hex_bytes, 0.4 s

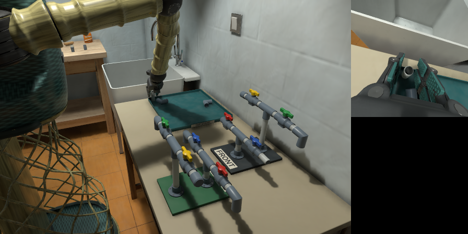R -151 591 1400, -22 71 67, 95 0 32, 36. Base. Camera 653, -1 48 88, 100 2 0

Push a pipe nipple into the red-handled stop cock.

800800800800800800FFF800800800
